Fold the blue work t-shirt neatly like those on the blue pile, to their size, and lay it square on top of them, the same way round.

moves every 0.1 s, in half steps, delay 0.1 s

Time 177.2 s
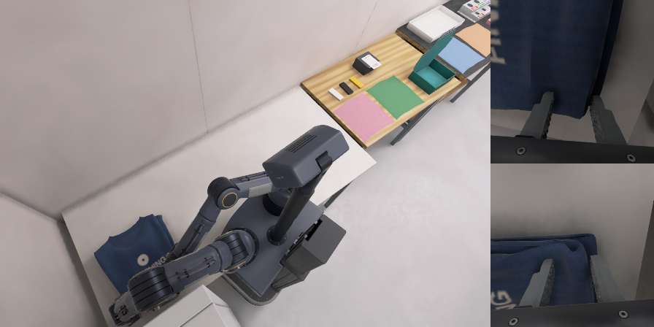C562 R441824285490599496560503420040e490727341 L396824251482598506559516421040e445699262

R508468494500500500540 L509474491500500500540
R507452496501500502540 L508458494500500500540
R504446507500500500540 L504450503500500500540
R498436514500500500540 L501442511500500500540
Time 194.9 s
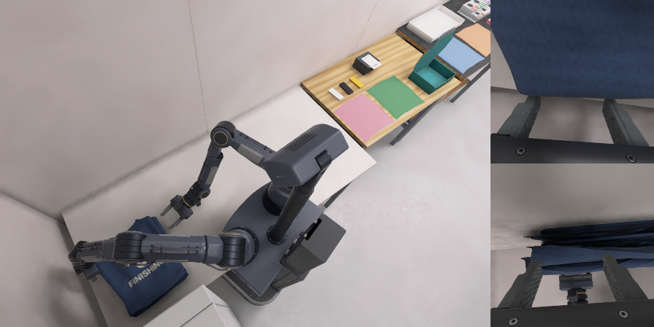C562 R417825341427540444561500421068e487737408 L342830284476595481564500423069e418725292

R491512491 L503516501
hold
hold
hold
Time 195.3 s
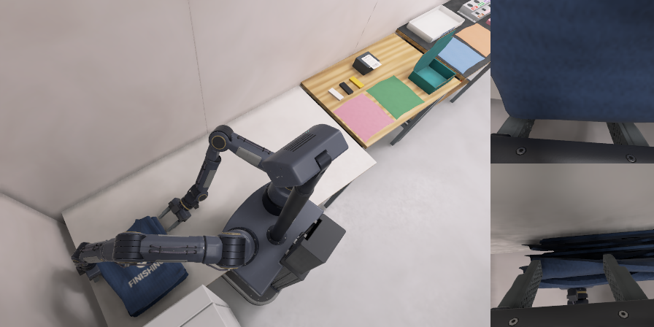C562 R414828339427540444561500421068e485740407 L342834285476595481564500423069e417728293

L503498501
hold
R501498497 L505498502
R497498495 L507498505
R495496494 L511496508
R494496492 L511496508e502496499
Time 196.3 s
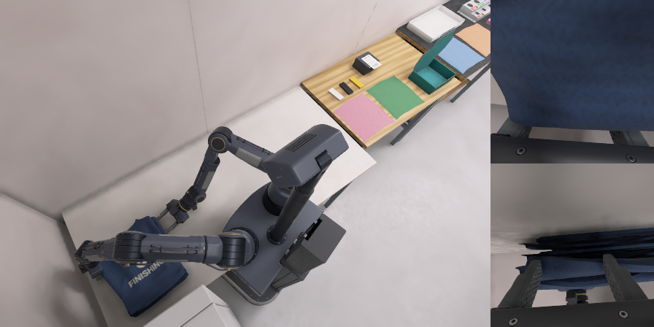C562 R412828337428541444561500421068e484741405 L344834286476595481563500423069e418726293

R494496492 L512498510
R492496493 L511498508
R492496493 L511498508
R494496492 L513498507
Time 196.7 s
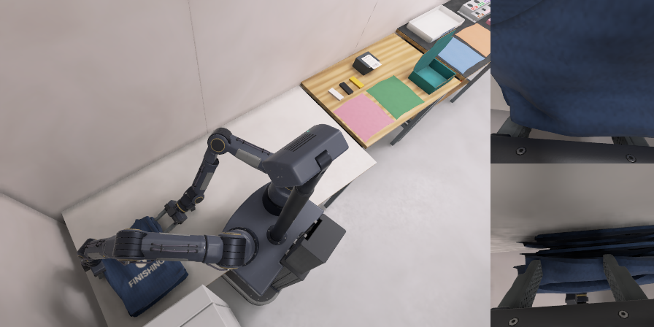C562 R410828336427540444561500421068e484741404 L346834288476595481563500423069e418725294

R494498492 L513498507
R492498493 L511496508
R495498494 L510498506
R503498501 L503498501500500500500
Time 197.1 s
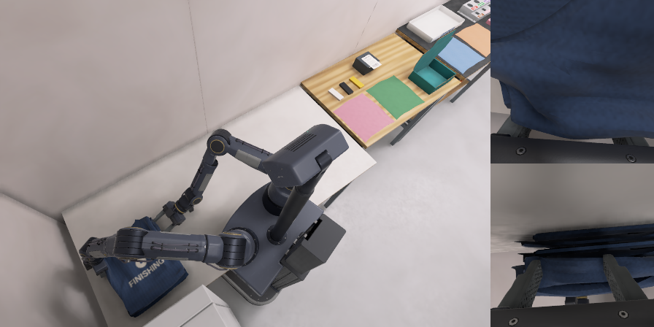C562 R408827334428541444561500421068e483742402 L348834289476595480564500423069e419723295

R503498501
hold
hold
hold
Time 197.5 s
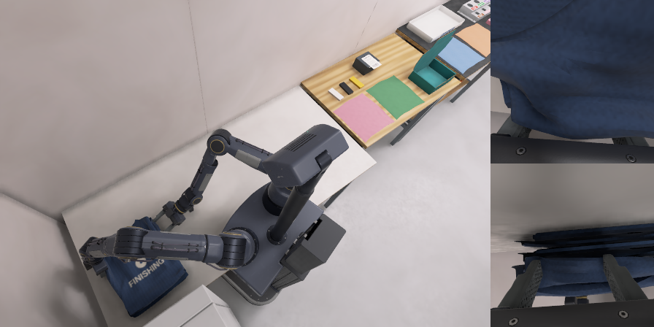C562 R408827334428541444561500421068e483742402 L348834289476595480564500423069e419723295

hold
R504498500500500500540 L502500499500500500540
R514496509500500500540 L494498492
R524496517500500500540 L484494483499502498500
R530492523500500500540 L481486481
R531484520500500500540 L485480485
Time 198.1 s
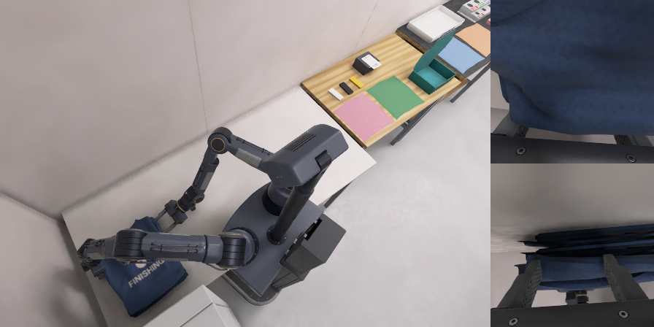C562 R411827336428541444561500421076e484740404 L346834287477595480563500423082e418725294

R528472519501500502526 L492470489
R525460518 L494462489
R523450513 L499452489
R520448508499500498500 L502446490
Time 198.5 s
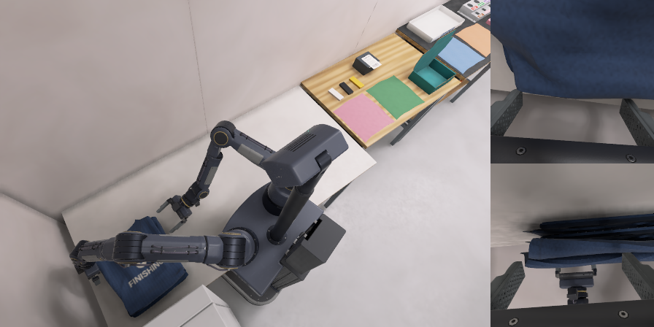C562 R416821340427541445561501420110e487734408 L343828285477595480563500423109e419724292

R514448502505500493500 L503442492
R508452498510498485500 L504442495
R505456493513498482500 L510444497
R506456495515500481500 L512442498
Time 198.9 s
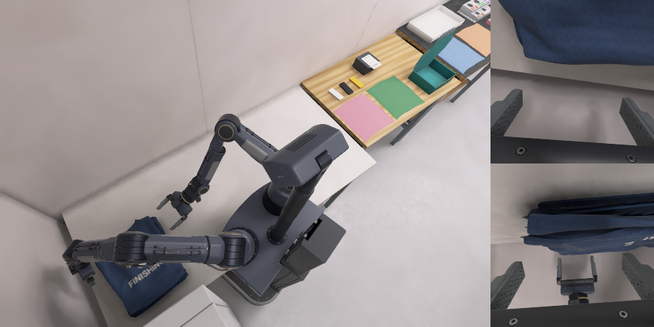C562 R418811341431548446561500421110e492722407 L343816283477595480563500423109e422717290

R506456495516500483500 L518442500
R503454494516500483500 L521438500
R503456494515500481500 L524440503
R505456493517500480500 L525440505
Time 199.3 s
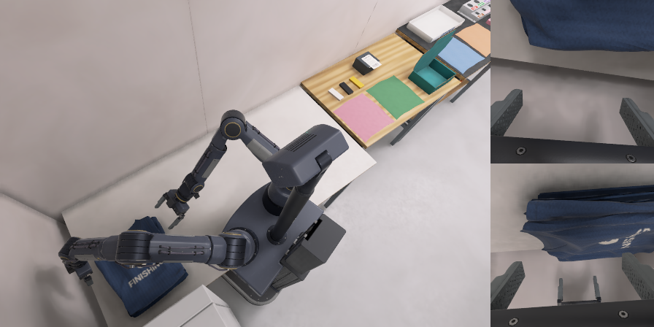C562 R419802339438562452561500421110e497710402 L347804283476595480563500423109e427709289

R505456493517500480500 L530442505
R507458492517500480500 L530444505
R508462494515500481500 L531450507503500496500
R507462496515500481500 L533450507505500493500
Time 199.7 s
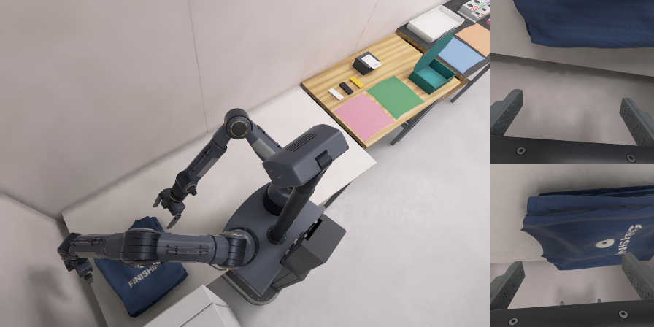C562 R420794338448575460561500421110e501703398 L352793284476595481563500423109e434700289

R508462494517500480500 L537452510510502488500
R509462495517502480500 L540456511512504485500
R509462495517502480500 L541456514513504482500
R509466495515500481500 L544458515513502482500
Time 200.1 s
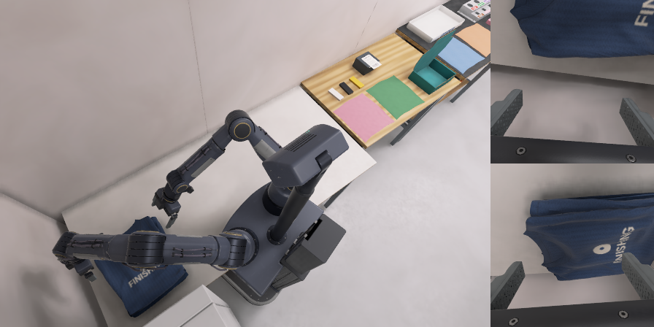C562 R421786337460586470560500420110e503699393 L359784286485598488562500421109e440695286

R509468495515500481500 L545460517513502482500
R509468495515500481500 L547462516514502484500
R511470494515500481500 L548462518512502485500
R512470496513500482500 L550464519512502485500
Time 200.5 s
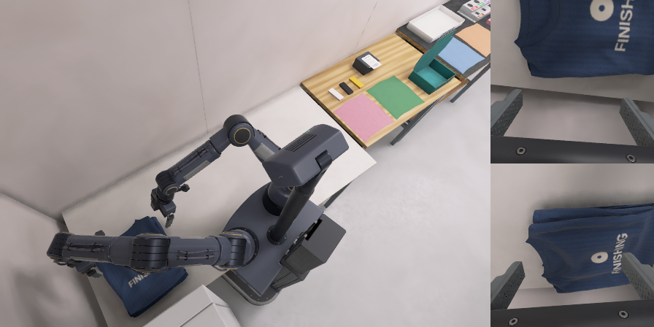C562 R422779336472594479560500420110e502698388 L368776289497600497560500420109e444692283

R510472497514502484500 L551466520512504485500
R508474498514502484500 L550470519512504485500
R509474495514500484500 L550472519510502485500
R508476498512500485500 L548474518510502485500
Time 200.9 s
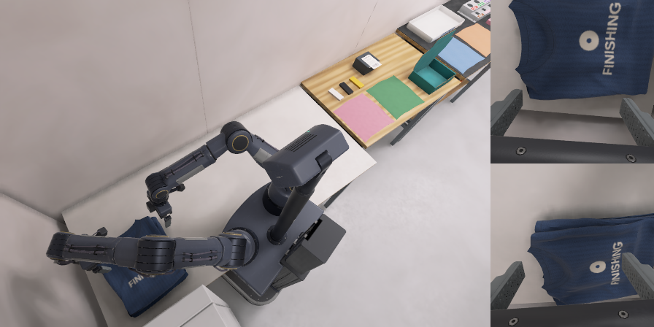C562 R423774335485598488560500420110e500699381 L378769293508600505558500419109e448689282

R508478498512500485500 L546474519510502485500
R508480498510500485500 L546476519509502486500
R508482498511500487500 L545478517510502488500
R510484497511500490500 L541482517508502489500
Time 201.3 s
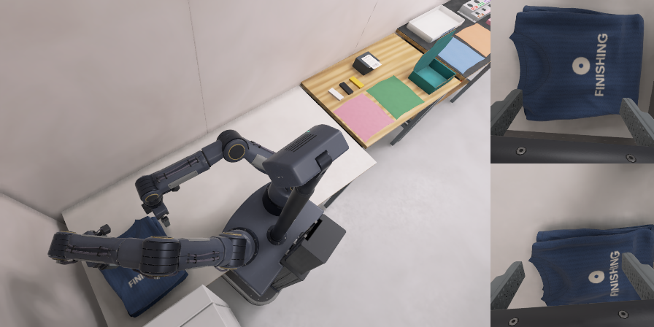C562 R424769334496600496560500420110e496703374 L387765297518598512557499418109e452686280

R508490498506500495500 L527488508
R504496500 L512494505
L504498503502500499500
hold
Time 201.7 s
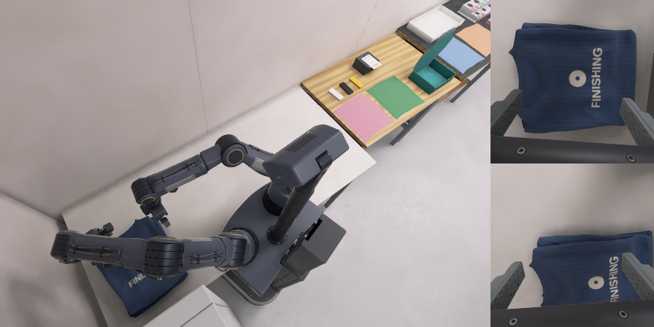C562 R425768334499600500560500420110e495704371 L392763298521597514557500418109e454685280

hold
R501506502500496504460 L504498498
R497512504501490511460
R495516507500486513460
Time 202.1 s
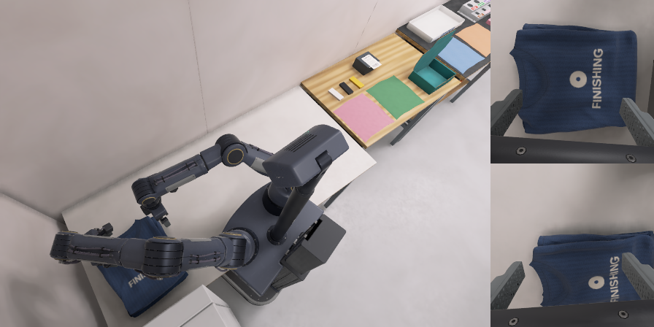C562 R425769334497600500561502421109e495704371 L391763298522596515557500418109e454685280

R495518507501484515460
R494520505501484515460
R494520505502484517463
R492522506502484517500
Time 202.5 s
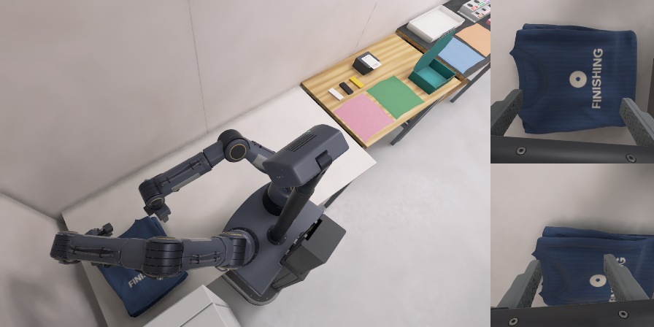C562 R423773335487599500569509428070e497701374 L392763298522596515557500418109e454685280

R493522508503482519500
R493522508503482519500
R494522505503482519500
R492524506501480520500
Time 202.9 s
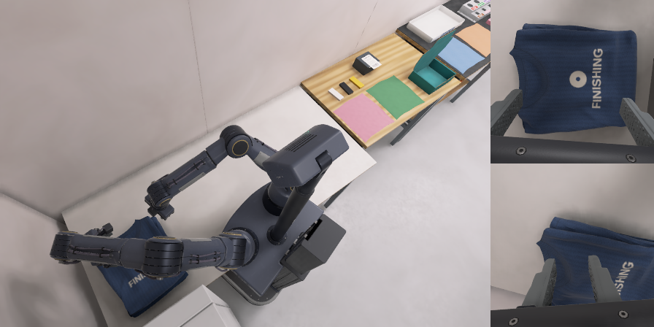C562 R421778337474597500576520438036e499699377 L391763298522596515557500418109e454685280

R492526506501478520500
R491526509501480520500
R490524507502480521500
R490524507502480521500
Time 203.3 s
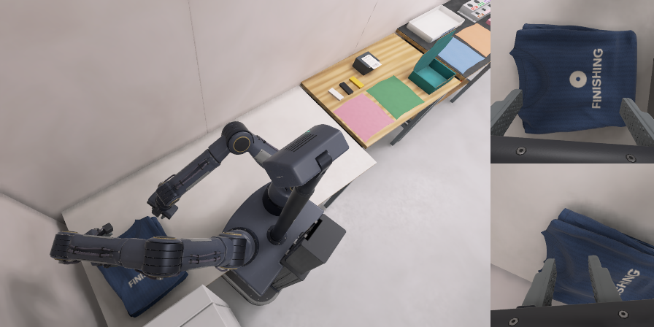C562 R418784338461592497580532450036e501698380 L391763298522596515557500418109e454685280

R492524506502478521500
R492526506502478521500
R492526506503478523500
R491526505502478521500
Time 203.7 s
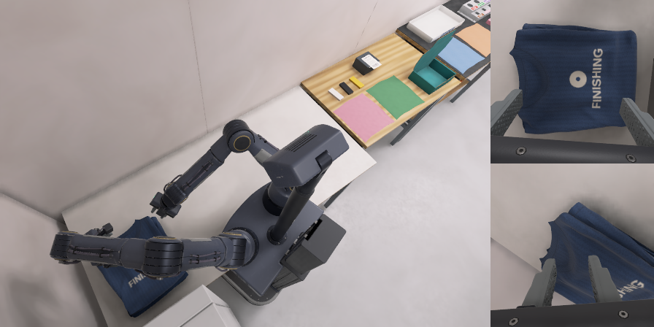C562 R416789340448585492581546464036e502697381 L391763298522596515557500418109e454685280

R491526505502478521500
R492526506503478523500
R493526504502478521500
R497528504503480519500
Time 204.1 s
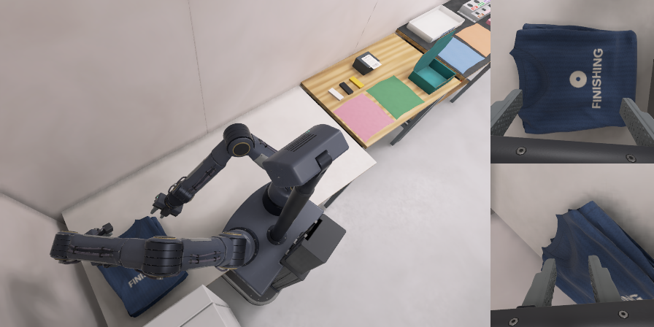C562 R414795341437576484578559478036e502697376 L391763298522596515557500418109e454685280

R497522504501484515500
R496512502502484517500
R493516508501482520500
R490520507502480521500
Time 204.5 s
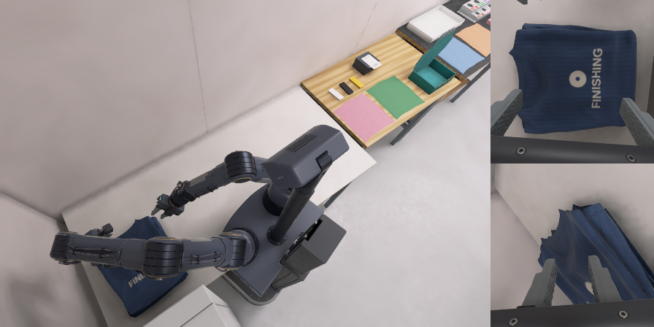C562 R413800341432569477573568488036e504699352 L392763298522596515557500418109e454685280

R492524506502480521500
R493522504502480521500
R494522505502478521500
R494522505502480521500
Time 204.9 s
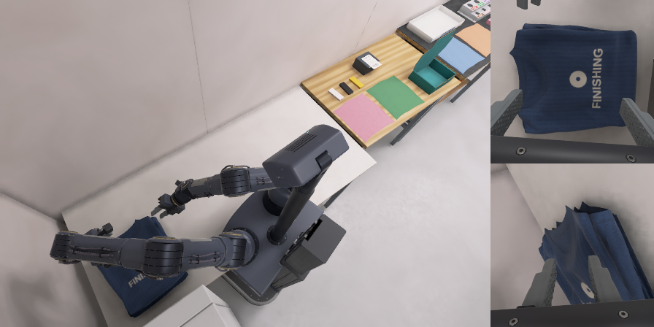C562 R410805342426559467562578500036e500708343 L391763298522596515557500417109e454685280

R496522505502480521500
R497522504502480521500
R496522505503482519500e471548501
R497520504502484517500e475544504
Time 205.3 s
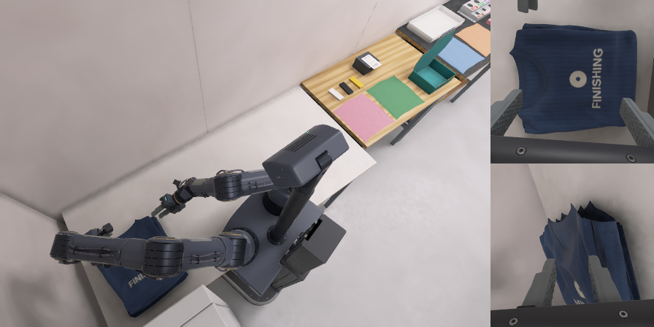C562 R409810344424549458550586510036e493717343 L391763298522596515557500418109e454685280

R497520504502482517500e473546509
R497518504501482515500
R497518504501484515500
R499516503501486515500
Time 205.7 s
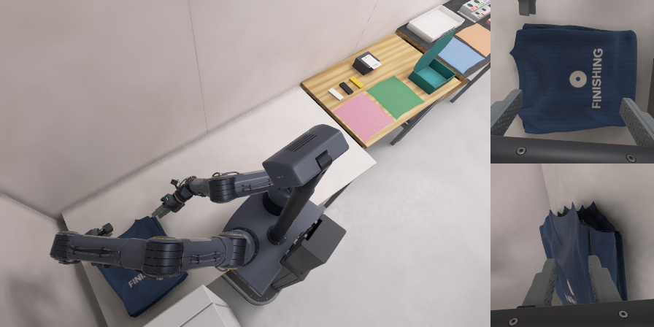C562 R408814344424541449538591517036e488726344 L391763298522596515557500418109e454685280

R499516503501486515500
R499512503502488512500
R501506502501494506500
hold
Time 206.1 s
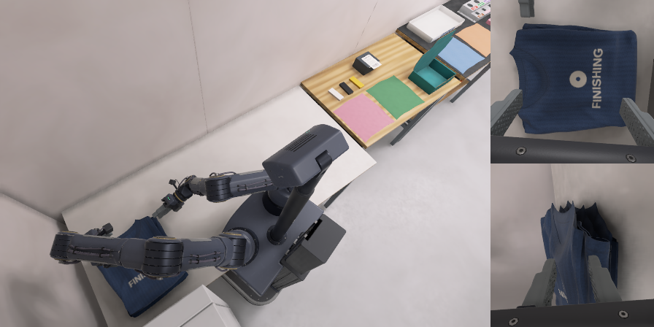C562 R407818345426535443527594521036e485733347 L391763298522596515557500418109e454685280

hold
hold
R499494498500500500506
R496492493
R496490488
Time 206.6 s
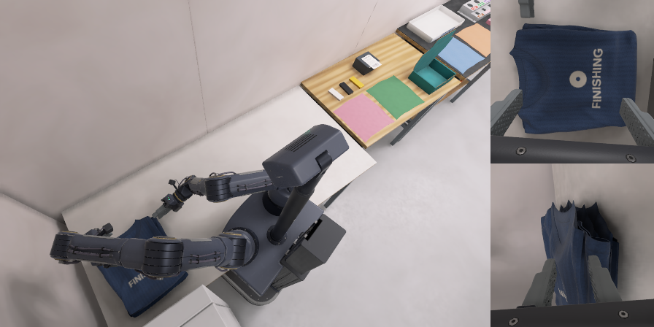C562 R406817344426534442527594521036e484734348 L391763298522596515557500418109e454685280

R496492488
R494494489
R495496491
R497498490
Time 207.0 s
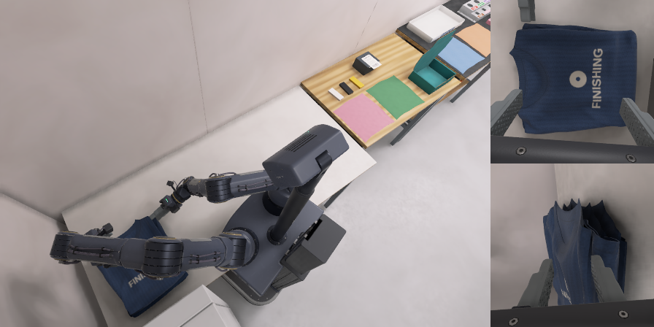C562 R405816342426534442527594521042e485733347 L391763298522596515557500418109e454685280

R498498492
R496502493
R497504495
R498508496
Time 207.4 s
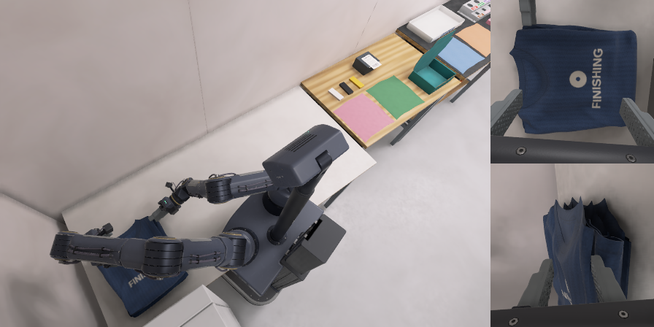C562 R404817340426534442527594521042e485733346 L391763298522596515557500418109e454685280

R498510496
R498512496
R501510497
R502506499
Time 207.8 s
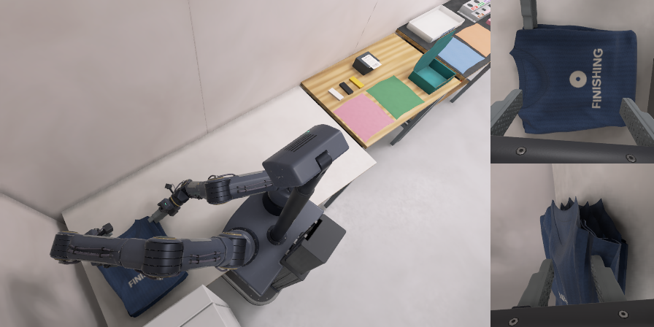C562 R403819340426534442527594521042e484735346 L391763298522596515557500418109e454685280

hold
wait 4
R501498497
R498498496
R497500495
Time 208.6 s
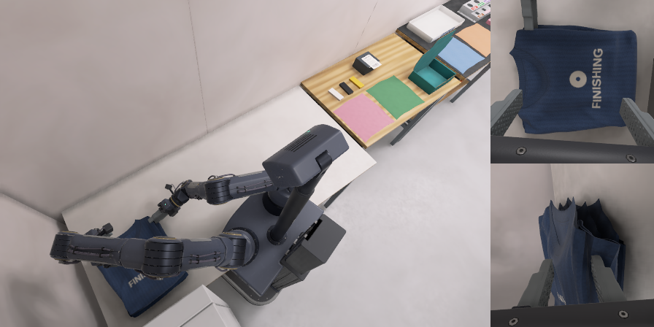C562 R403820339426534442527594521042e484736346 L391763298522596515557500418109e454685280

R495500496
R495500494
R495500494
R496500493
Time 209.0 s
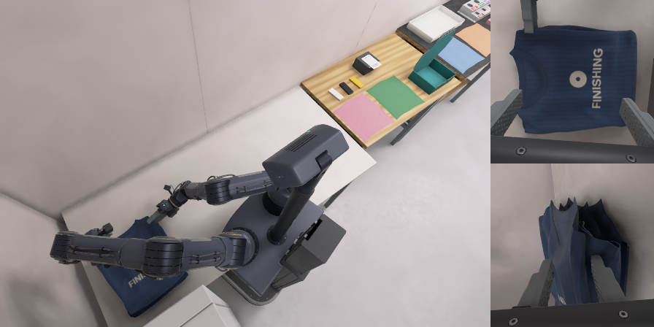C562 R401820338426534442527594521042e484737346 L391763298522596515557500418109e454685280

R494498492
R494498492
R494498492
R494500492
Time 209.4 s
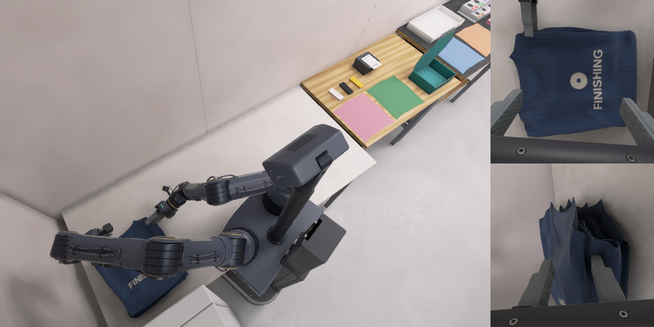C562 R399820337426535442527594521042e484738346 L391763298522596515557500418109e454685280

R493500490
R493500490
R494498492
R494498492
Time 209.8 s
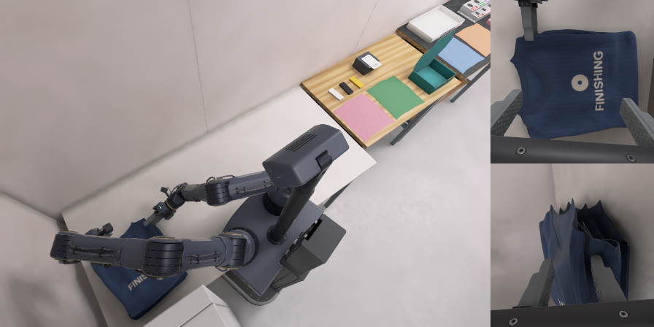C562 R398820336426535442527594521041e484738346 L391763298522596515557500418109e454685280

R492498493
R492500493
R494500492
R495498494e501510493
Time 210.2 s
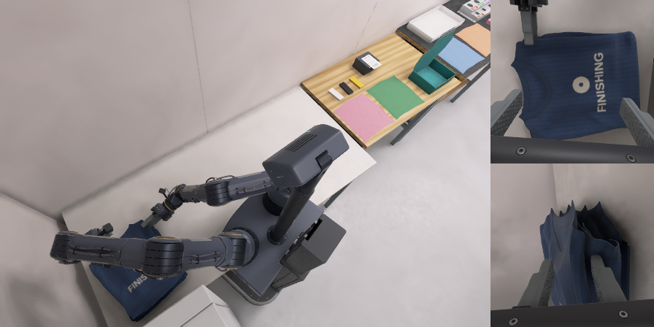C562 R396820334426535442527594521041e484739346 L391763298522596515557500418109e454685280

R497498495
hold
hold
hold
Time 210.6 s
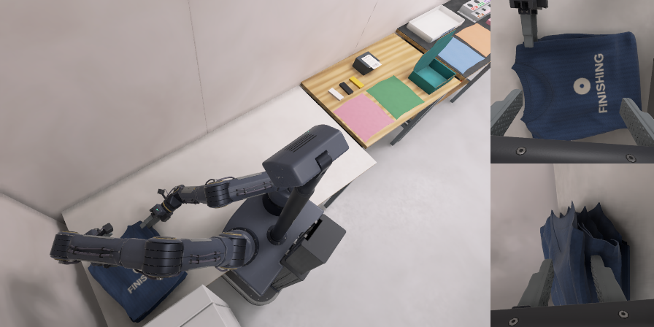C562 R395820333426535442527594521042e484740344 L391763298522596515557500418109e454685280

L492506493497500504460
L479514486495498507500
L472518481493496508500
L472520481491496509500e484510495
L472522481492498511500
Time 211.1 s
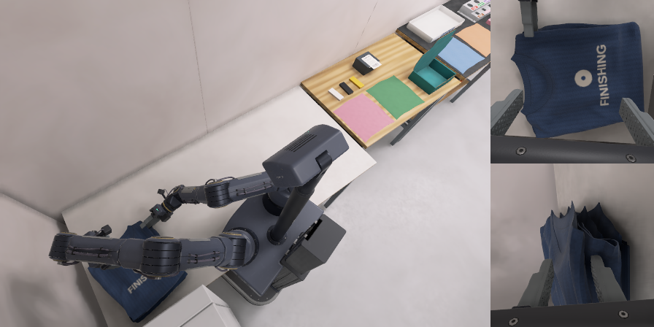C562 R395820333426535443527594521041e484740344 L388766296518598512558500418101e452687280

L468524478492498511500
L466524479492496511500
L466526479490496512500
L467528476490496512500
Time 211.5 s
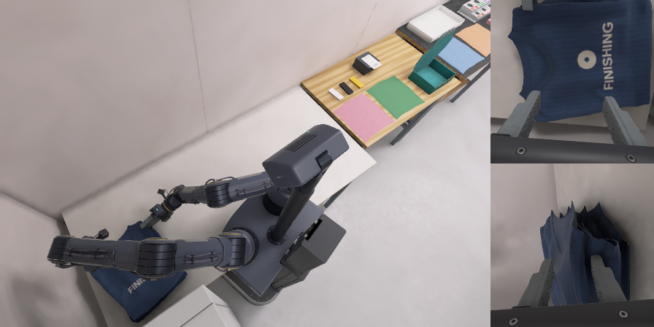C562 R395820333426535443527594521041e484740344 L380771292511599507559499420069e449689280

L466528479491496514500
L466532479491496514500
L466534477491496514500
L467534476489496513500
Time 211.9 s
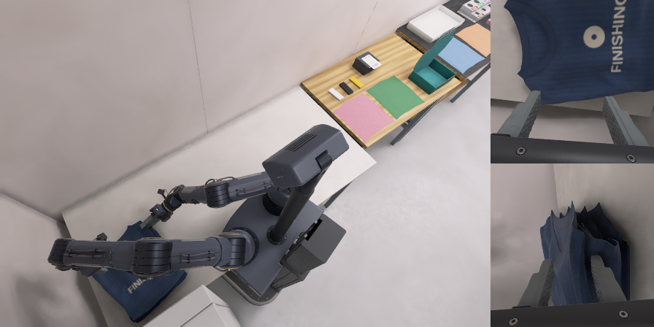C562 R395820333426535443527594521042e484740344 L373777288502600501562499421069e445691281

L468534478489496513500
L468536483490496515500
L469538480491496514500
L470540482492496511500
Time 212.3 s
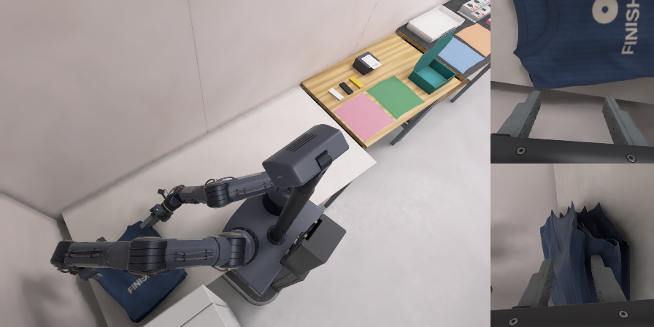C562 R395820333426535443527594521042e484740344 L365785283493600494564499423069e441694282

L469540480493496508500
L469542480493496508500
L470544482493496508500
L471544484493496508500
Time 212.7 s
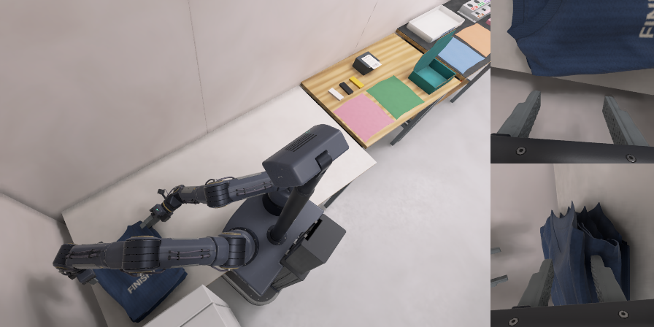C562 R395820333426535443527594521041e484740344 L358794279487599488566499425069e435699283

L471546484493496508500
L476546483495496507500
L477546487495498507500
L483544489494498505500
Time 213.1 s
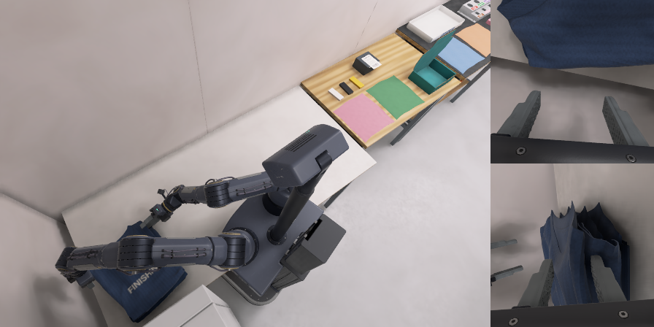C562 R395820333426535443527594521041e484740344 L352804276483597483569500427069e429706285

L486544491494496505500
L493544495494496505500
L496544497497498506500
L499542498
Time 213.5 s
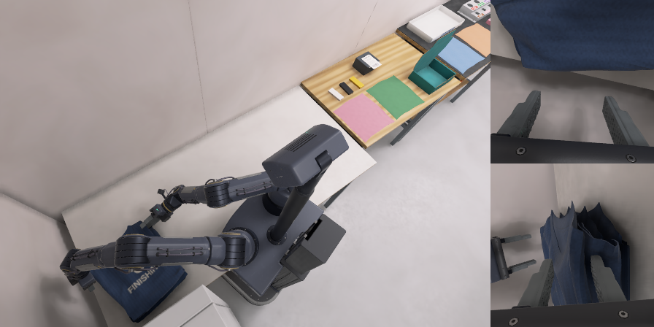C562 R395820333426535443527594521041e484740344 L348814274480596479570499429069e425713287

L501542497
L501540497
L502540499
L502538499
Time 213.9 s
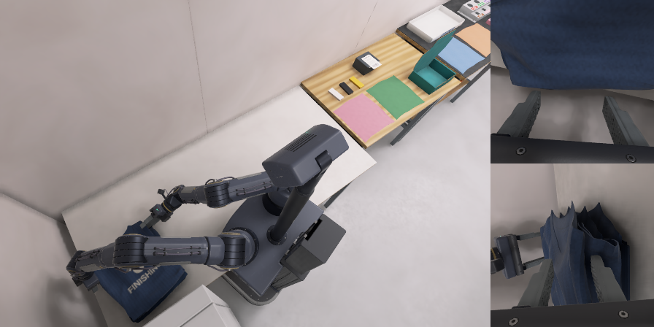C562 R395820333426535443527594521042e484740344 L348824273479595478570500429069e422718288

L503534501
L503534501
L502530499
L504518498
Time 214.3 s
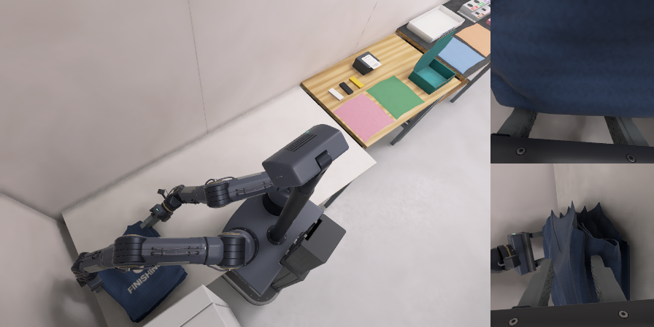C562 R395820333426535442527594521042e484740344 L348832273478595478570500429069e419723289

hold
hold
hold
hold
R502500499 L505498504
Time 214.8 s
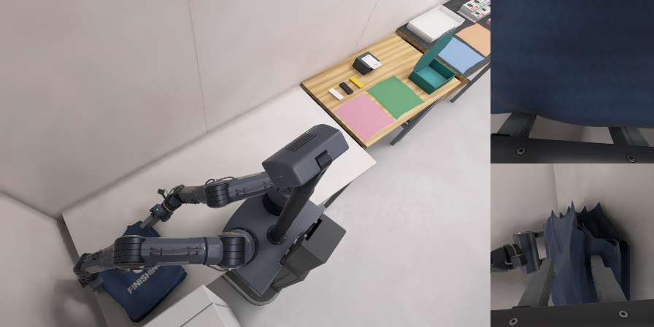C562 R395820333426535442527594521042e484740344 L348834273478595478570500429069e418725289

R502500499499500503500 L508498507
L510496511
L512496510
L509498509
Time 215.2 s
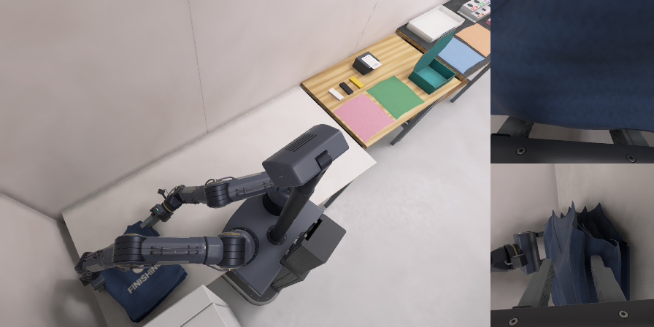C562 R395820333425534442526594521041e484740345 L349834275478595478570500429069e419724290

L509498509
L507498510
R503500501 L507498512500502500500
L507500514499504498500
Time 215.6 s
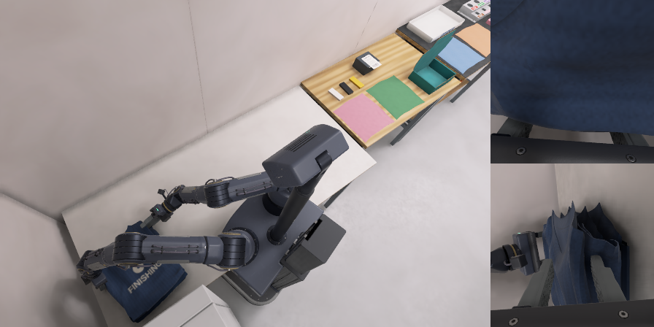C562 R395820333426534442526594521041e484740345 L350834276478595478571500429069e419723291

R503498501 L507500514
L502498499500500500500
L503500496500502500500
hold
